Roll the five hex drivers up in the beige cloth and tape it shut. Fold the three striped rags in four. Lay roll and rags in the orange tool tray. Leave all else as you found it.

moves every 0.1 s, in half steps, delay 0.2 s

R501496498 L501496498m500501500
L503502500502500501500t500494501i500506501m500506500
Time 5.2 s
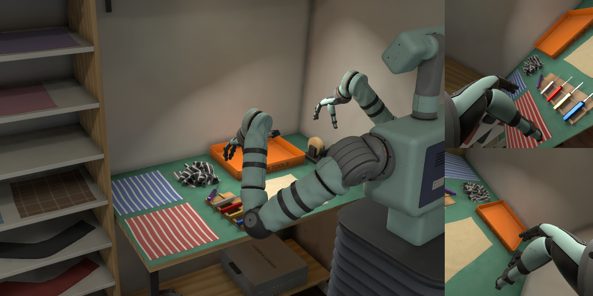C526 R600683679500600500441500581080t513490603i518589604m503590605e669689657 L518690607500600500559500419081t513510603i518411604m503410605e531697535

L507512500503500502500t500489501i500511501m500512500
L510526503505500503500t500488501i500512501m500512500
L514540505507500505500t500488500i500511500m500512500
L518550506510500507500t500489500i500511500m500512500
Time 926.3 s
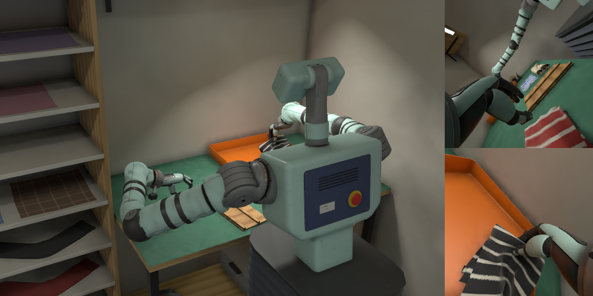C526 R563740748502600497452503588000t512543603i518556605m504557605e615685669 L474732627541588523423547457030t513482605i518440606m504440605e449704538

R497510508509500504500
R497512508508500506500
R495512507508500506500
R495510507509500504500
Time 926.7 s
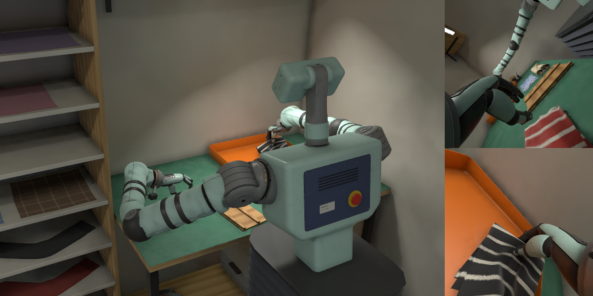C526 R561743751498600503452496588000t512543603i518556605m504557605e612687668 L474732627541588523423547457030t513482605i518440606m504440605e449704538

R497510505509500504500
R499508504509502504500
R498508503509500504500
R498508503507500505500
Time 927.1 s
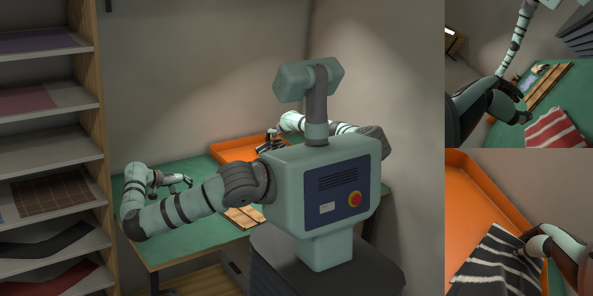C526 R560746754495599510453489587000t512543603i518556605m504557605e611689667 L474732627541588523423548457030t513482605i518440606m504440605e449704538

R499506502507500505500
R500502500
R500500497503500502500
R500498497
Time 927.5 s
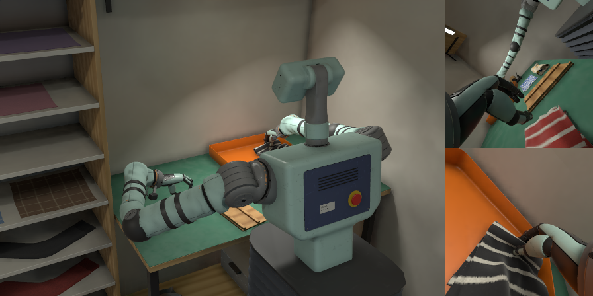C526 R559748755492599514453484587000t512543603i518556605m504557605e609691666 L474732627541588523423547457030t513482605i518440606m504440605e449704538

hold
hold
hold
hold
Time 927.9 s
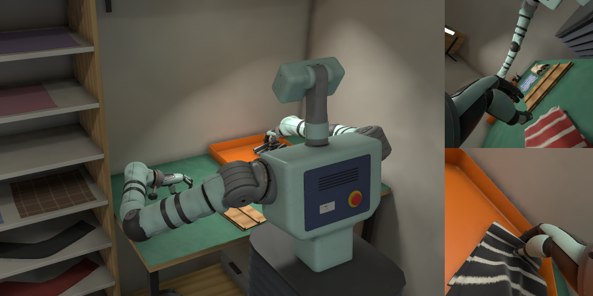C526 R559749756492599515453483587000t512543603i518556605m504557605e608691666 L474732627541588523423548457030t513482605i518440606m504440605e449704538

hold
R506494492
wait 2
R502496494
hold
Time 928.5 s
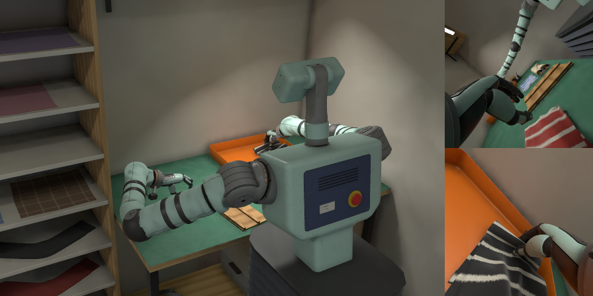C526 R559748755492599515453483587000t512543603i518556605m504557605e609691666 L474732627541588523423548457030t513482605i518440606m504440605e449704538

hold
R499496492
R493496490
R493494490
R491494489
R491496489
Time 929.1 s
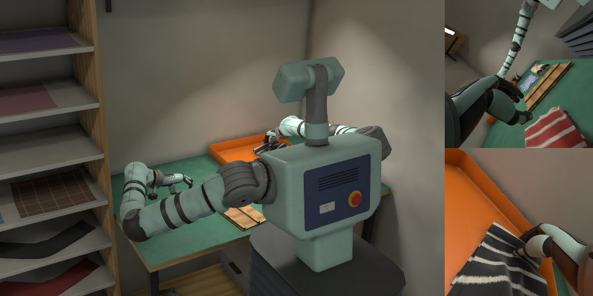C526 R558748754492599515453483587000t512543603i518556605m504557605e610691666 L474732627541588523423548457030t513482605i518440606m504440605e449704538

R493496490
R493496490
R493496490
R491496489
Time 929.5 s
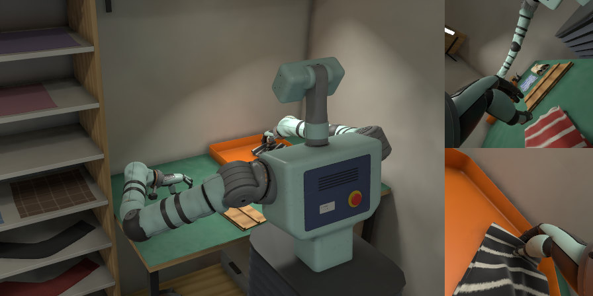C526 R556748753492599515453483587000t512543603i518556605m504557605e610692666 L474732627541588523423548457030t513482605i518440606m504440605e449704538

R491494489
R493494490
R493496490
R490496490
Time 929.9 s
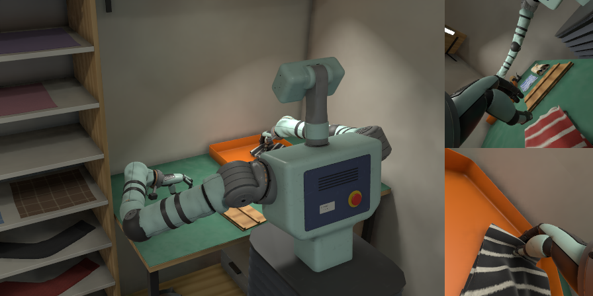C526 R553748752492599515453483587000t512543603i518556605m504557605e610692666 L474732627542588523423548457030t513482605i518440606m504440605e449704538

R491496491
R496496492
hold
hold
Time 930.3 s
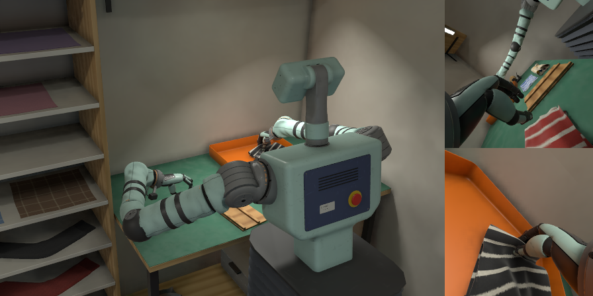C526 R551748751492599515453483587000t512543603i518556605m504557605e609692666 L474732627542588523423548457030t513482605i518440606m504440605e449704538

R506490492498500499500
R508482489497502498500
R510476485493502495500
R511472481490500493500e514480508
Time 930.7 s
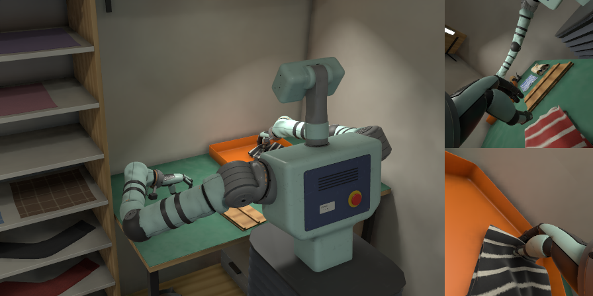C526 R551747750493599514453484587000t512543603i518556605m504557605e611691666 L474732627542588523423548457030t513482605i518440606m504440605e449704538

R512470479487500494500
R512470479487500494500
R512468479489500495500
R513466478489500495500
